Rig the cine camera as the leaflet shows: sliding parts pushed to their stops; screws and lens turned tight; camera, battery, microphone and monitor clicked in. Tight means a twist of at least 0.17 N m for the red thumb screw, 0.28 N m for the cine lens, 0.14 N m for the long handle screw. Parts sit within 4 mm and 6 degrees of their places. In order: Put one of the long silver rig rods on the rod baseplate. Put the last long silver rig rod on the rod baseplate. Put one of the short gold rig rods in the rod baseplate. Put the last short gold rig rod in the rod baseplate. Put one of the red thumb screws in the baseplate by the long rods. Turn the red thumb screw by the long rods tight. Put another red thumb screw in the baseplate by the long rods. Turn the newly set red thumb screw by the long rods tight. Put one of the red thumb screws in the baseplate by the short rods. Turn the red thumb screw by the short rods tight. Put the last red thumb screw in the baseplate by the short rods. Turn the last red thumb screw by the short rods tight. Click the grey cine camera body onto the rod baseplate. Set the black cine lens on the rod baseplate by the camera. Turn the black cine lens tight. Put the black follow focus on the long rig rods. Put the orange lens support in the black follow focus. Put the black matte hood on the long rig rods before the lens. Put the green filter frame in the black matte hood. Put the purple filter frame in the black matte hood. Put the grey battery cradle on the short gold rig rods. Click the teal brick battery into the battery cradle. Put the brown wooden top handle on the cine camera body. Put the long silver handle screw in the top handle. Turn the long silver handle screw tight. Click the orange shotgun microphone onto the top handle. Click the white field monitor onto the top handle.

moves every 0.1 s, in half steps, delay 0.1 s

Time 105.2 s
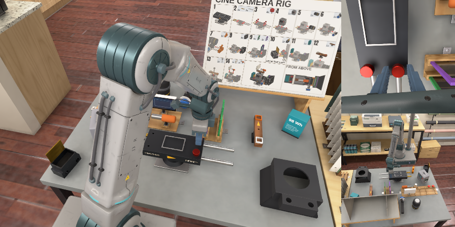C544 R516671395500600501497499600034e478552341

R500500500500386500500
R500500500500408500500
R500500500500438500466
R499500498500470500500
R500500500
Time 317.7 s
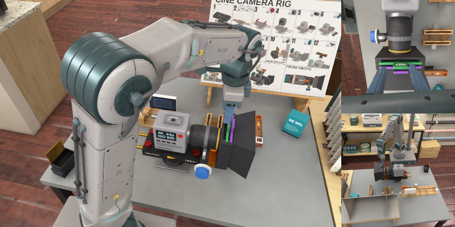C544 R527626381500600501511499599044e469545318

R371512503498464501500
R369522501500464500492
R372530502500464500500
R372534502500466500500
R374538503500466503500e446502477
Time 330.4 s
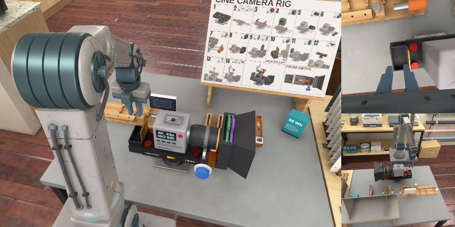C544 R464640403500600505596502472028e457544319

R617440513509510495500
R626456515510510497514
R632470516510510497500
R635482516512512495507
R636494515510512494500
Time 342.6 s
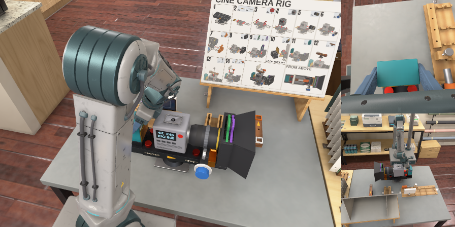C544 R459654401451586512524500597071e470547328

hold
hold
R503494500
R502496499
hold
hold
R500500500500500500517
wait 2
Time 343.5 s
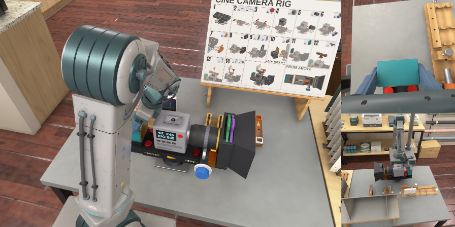C544 R459654401451587512524500597071e470547328

hold
hold
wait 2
R502500499
hold
hold
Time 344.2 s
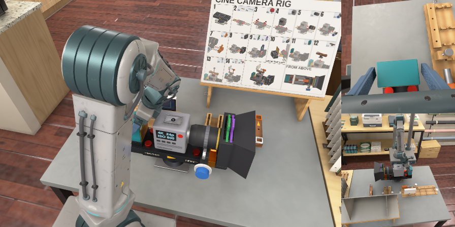C544 R459654401451587512524500597088e470547328

R500500500
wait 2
R507486499
R516472497
R525454495502502499500
R531446497502504496500
R544438502502512490500
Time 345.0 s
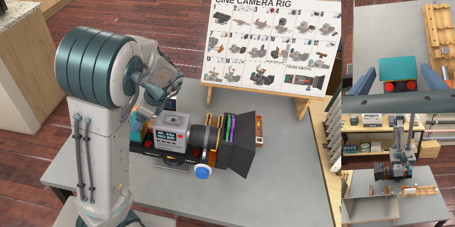C544 R463648400452587513525499597088e466546323

R560438509502522487492
R585446514500536487500
R609460517495546488492
R629476521491552492500
R635490522488554495497
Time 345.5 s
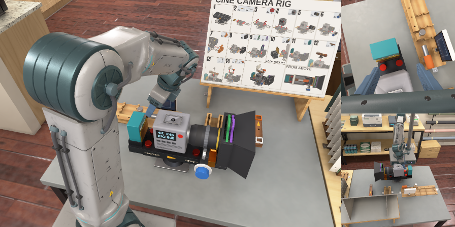C544 R483635403466591523550497586072e465545320

R637504522485554497500
R636512520485552497491e571518537
R636520520486552499500e575524541
R635524519486552499493
R632532519485550497500
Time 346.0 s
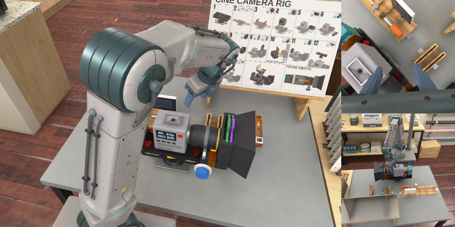C544 R518637408479595524584505555053e482550330

R633538517485548495495
R631546517485548495500
R628552517485548495500
R622560516485546492500
R617568516485544492500
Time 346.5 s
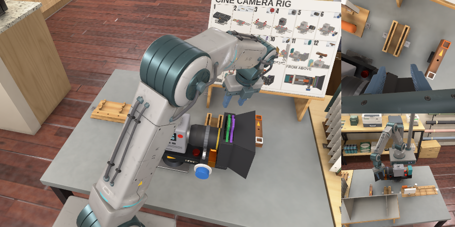C544 R551648412491598517599507514048e499562344

R607580514485540492500
R594588511484536493500
R570590508485530495500
R548582506486522496500
R525564505490514498500
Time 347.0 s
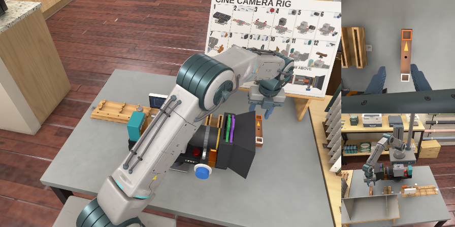C544 R574668415499600504598502482048e512581359

R513544502493508498500
R504522499
hold
R500500500500500500500
R500500500
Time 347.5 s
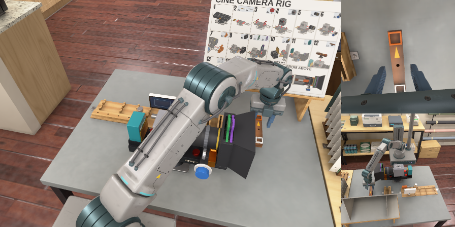C544 R577676415500600500597500477048e513586362

hold
hold
hold
R499510498
R499520498
R499536498
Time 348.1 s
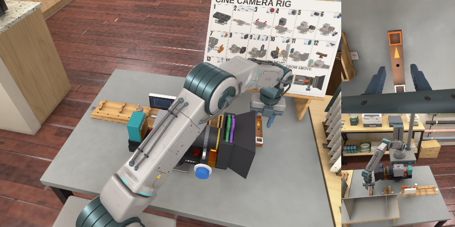C544 R577678415500600500597500477048e514586362

R500542500
R499540498
R500528500
R498514501
hold
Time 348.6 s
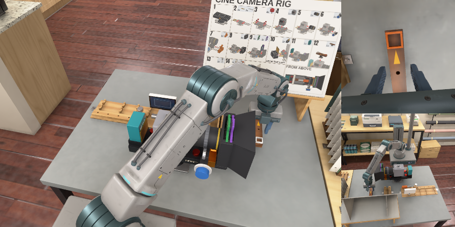C544 R576686415500600500597500477048e515589363

hold
R500500500500500500460
R502500499500500500460
R502500499500500500467
hold
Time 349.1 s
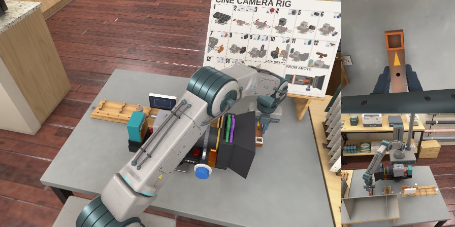C544 R576686415500600500597500477028e515589363

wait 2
R501484502502502499500
R503464503503506497500
R506434510505514493500
R506410516508522491500
R503390521512530490500
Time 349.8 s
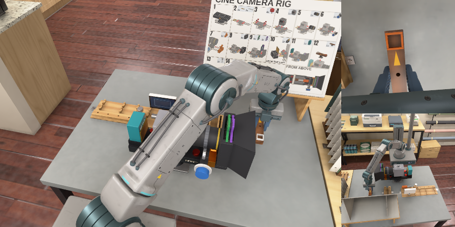C544 R577678416503600502596498471028e512584362

R497378521514536488500
R483372520515542490500
R466372516515546493500
R444380509516550497500
R426390500514552501500
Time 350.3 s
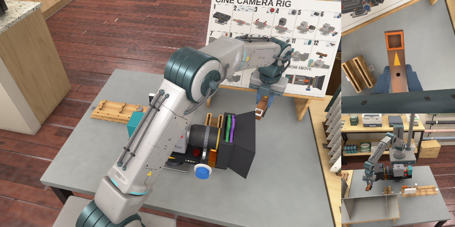C544 R573647421514598512579496439028e498569356

R407408490512554508500
R395422482509556511500
R383440474506558513500
R376454466505556515500
R371470460503554516500
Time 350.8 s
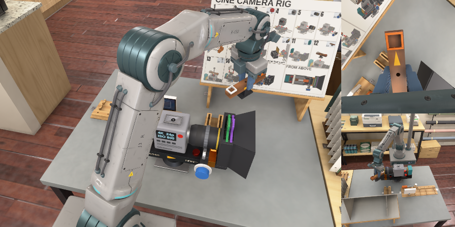C544 R548627417513598514541507409028e477554344

R371482458500552516500
R370492453496550517500
R370500450495546515500
R375506444493542514500
R381512441492536512500
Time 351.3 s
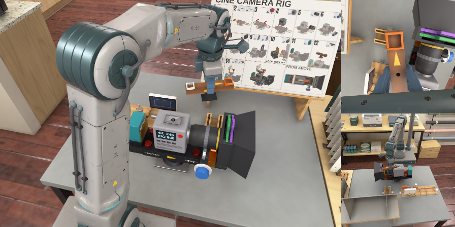C544 R516624406506599509498509400028e463546326

R395516445489528509500
R414518452488522508500
R440514464491514505500
R462510474495508504500
R481504487497504503500
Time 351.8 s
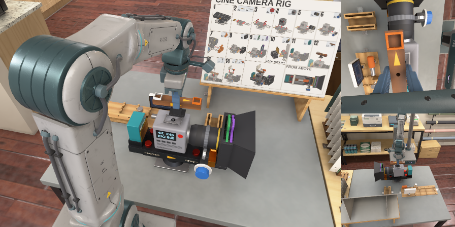C544 R494627394501600501477501403028e459544315

R492502494
hold
hold
hold
hold
R501504502497500503500
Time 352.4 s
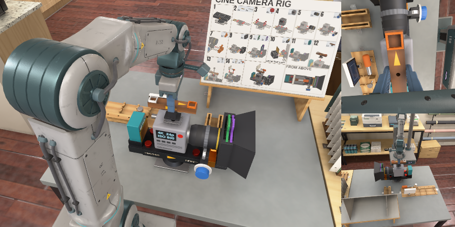C544 R492628392500600500476500403028e459544314

R501508502494500505500
R503510503494500508500
R501510502495500507500
R501508502497500503500
R501506502
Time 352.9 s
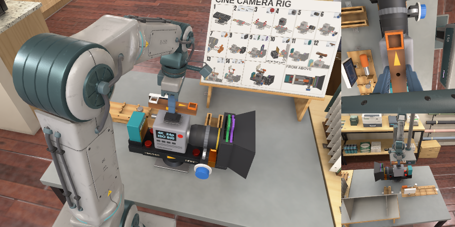C544 R493630393495600496476495403028e460544319

R505502503
R507500502
R504500502503500497500
R501502502506500495500
R500502500509500492500
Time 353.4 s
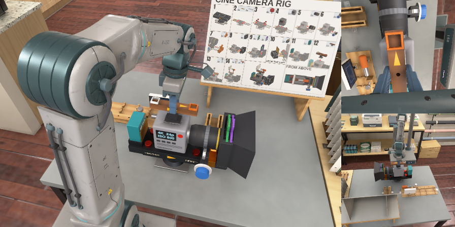C544 R493631393496600496476495403028e460544319

R500504500508500493500
R499504498
R497504500
R497502500502500499500
hold
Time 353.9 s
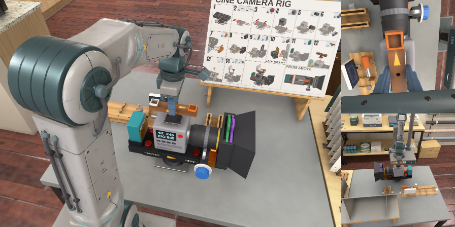C544 R493632393499600500476500403028e459544316

hold
hold
R500500500500500500516
hold
hold
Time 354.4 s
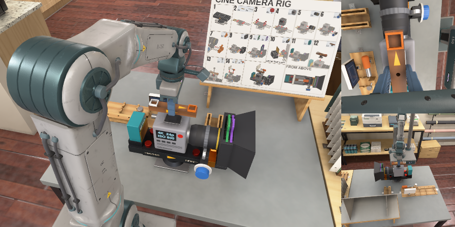C544 R493632393500600500476500403044e459544316

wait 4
R500486500
R501470502
R499456511500494500500
R498454525500486500500
R492466555500470500500
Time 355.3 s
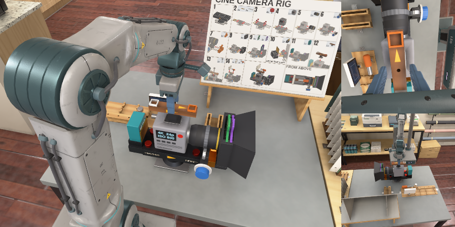C544 R493625394500600501478500402044e459544316

R486486578500454500500
R476510595500438500500
R468530598500428500494
R463546592500424500500
R462558585500422500500
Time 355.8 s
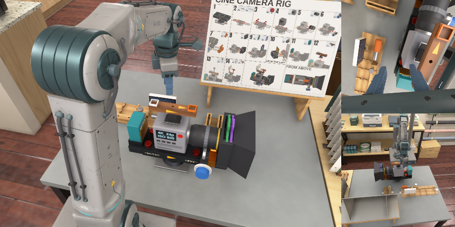C544 R487626414500600500526500403038e461548335

R461566578502422499500
R459570572503422500500
R458574565501424502500
R456576559500424500500
R455578555502422499500
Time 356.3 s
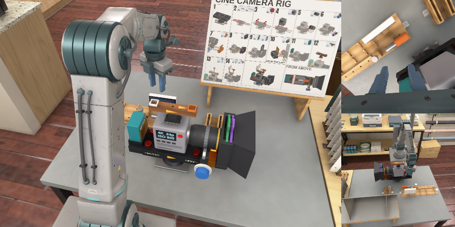C544 R477643433499600500581500441038e462555353

R452580549502422499500
R452580539501424502500
R449578530501426502500
R451568513501436502500
R453554498502446499500
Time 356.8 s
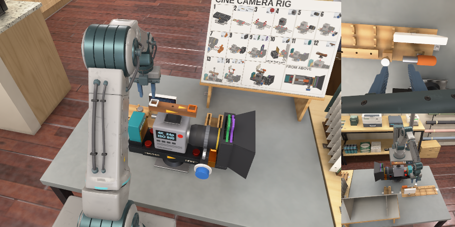C544 R464664443500600500600500504038e462563366

R465534487502462499500
R477518485500476500500
R491508489
hold
hold
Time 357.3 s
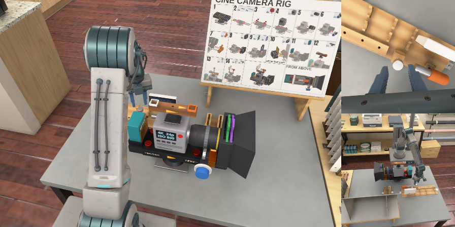C544 R458670441500600500596500528038e462564366

R500498500
hold
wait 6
R500508497500498500500
R500516497
R502528499
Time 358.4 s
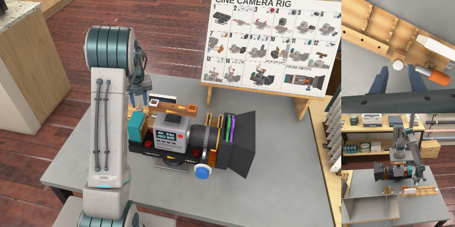C544 R458672441500600500596500528038e462564367

R500536500
R502534499
R500524500
hold
R500504500
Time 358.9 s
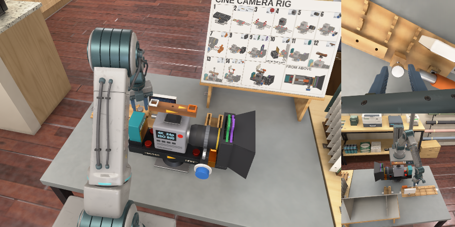C544 R458678441500600500596500528038e462567370

hold
R502500499500500500462
hold
hold
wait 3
R500486500
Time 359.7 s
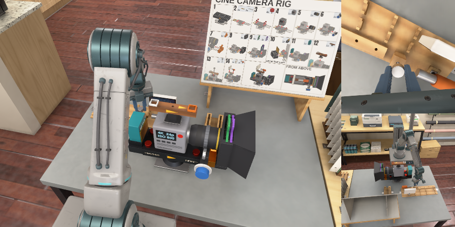C544 R458678440500600500596500528024e462567370

R500472500
R500456500
R502446499
R503440495502494499500
R508434488502484499500
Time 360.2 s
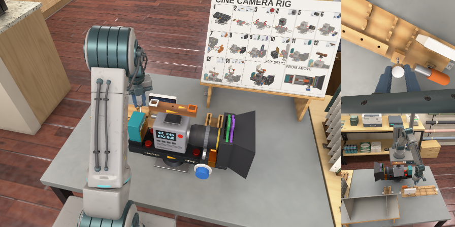C544 R458668440500600501596500529024e462562364

R519424473502466499500
R528412462500450497500
R538404449502436496500
R541400444500428494500
R544402438499422496500
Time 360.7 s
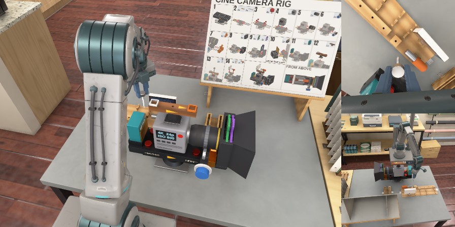C544 R466646430502600503573497568024e464552347

R546402437499422496500
R547406436499422496500
R546406434499422496500
R548410433499420496500
R552414432499420496500
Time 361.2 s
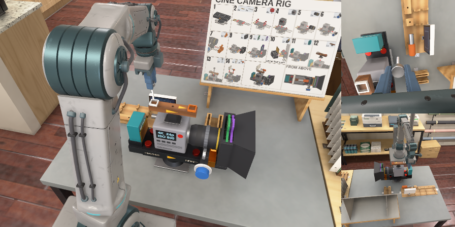C544 R478622414503600505514495599024e461545326

R554420428499422496500
R555428426497426497500
R549448429494436500500
R545472435491446502500
R532494454493462504500
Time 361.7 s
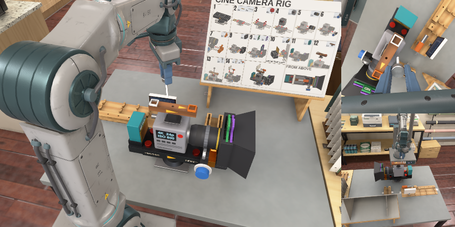C544 R490606396502600504456497590024e456544312

R521504472493478504500
R510506487496490501500
R503504495497496500500
hold
hold
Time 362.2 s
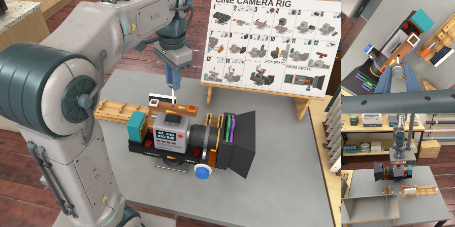C544 R493607392500600501446499584024e456544312

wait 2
R501506502
R500512503
R500516503
R498514501
R498512501
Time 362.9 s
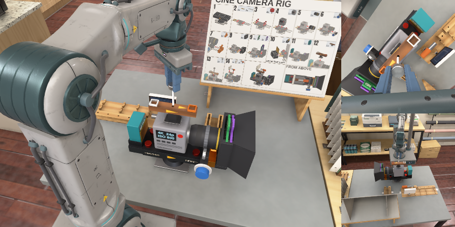C544 R493610393500600501446499584024e456544312

R498510501
R500510500
R500508500
hold
hold
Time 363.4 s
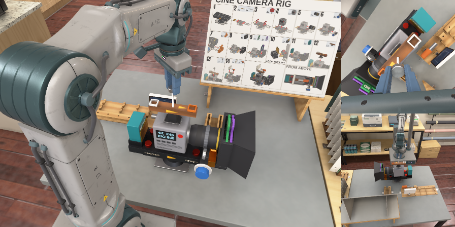C544 R493612393500600501446499584024e456544312

hold
R500512500
R500524500
R500536500
R500540500
R500542500
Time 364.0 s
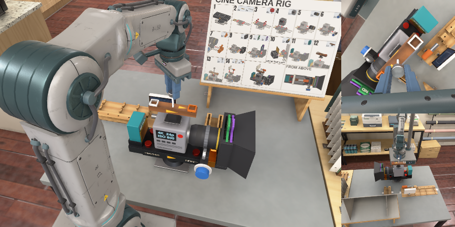C544 R493618393500600501446499584024e457544313

R500540500
R500532500
R500522500
R500514500
R500510500501502502500
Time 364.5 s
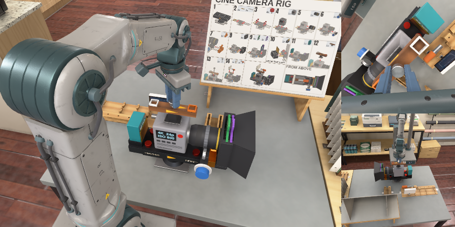C544 R493626393500600501446499584024e458544314

hold
hold
hold
R500500500500524500508
R500500500500554500500
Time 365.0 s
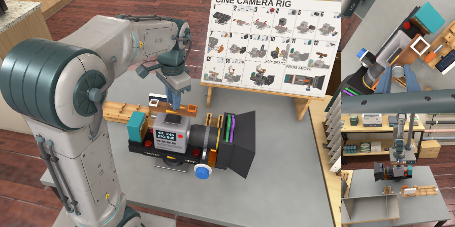C544 R493626393499600501452499587024e458544314

R500500500500584500500
R500500500500604500500
R500500500500616500500
R499500498500620500500
R499500498500620500500
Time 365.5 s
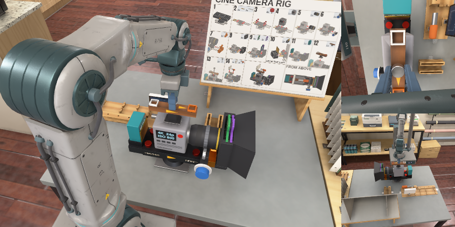C544 R493626392500600501537499593024e458544314

R499500498500620500500
R499500498500620500500
R499500498500618500500
R499500498500618500500
R499500498500620500500
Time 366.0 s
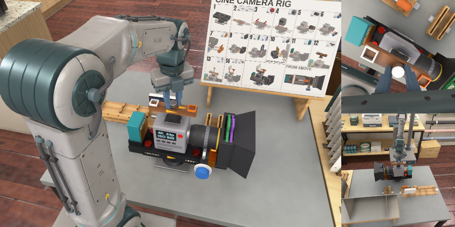C544 R493626392500600500599500516024e458544314

R499500498500620500500
R499500498500620500500
R500500500500620500500
R498500501500620500500
R498500501500620500500
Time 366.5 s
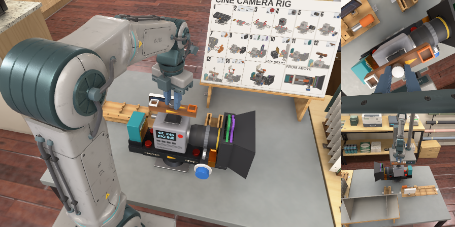C544 R492626392500600500563500423024e458544315

R498500501500618500500
R498500501500618500500
R498500501500620500500
R498500501500620500500
R500500500500620500500
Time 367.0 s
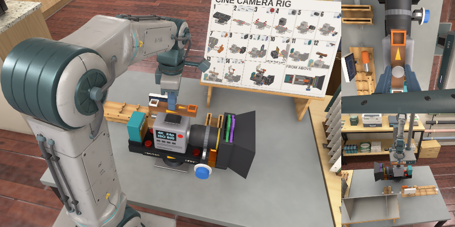C544 R492626393499600500466499406024e458544315

R498500501500618500500
R498500501500620500500
R501500502500620500500
R501500502500616500500
R500500500500598500500
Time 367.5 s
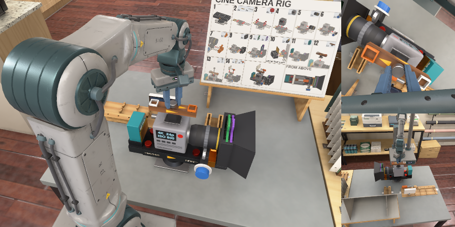C544 R493626393499600500402499481024e458544315

R500500500500574500500
R500500500500542500500
R498500501500518500500
hold
hold
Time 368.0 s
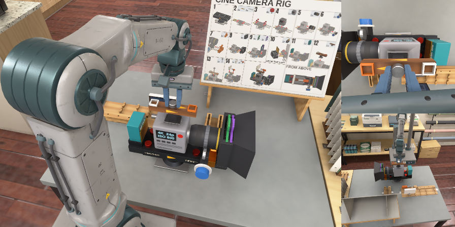C544 R493626393499600500401499516024e458544315

R498500501500500500510
R500500500500500500506
hold
hold
R502498499500494500500
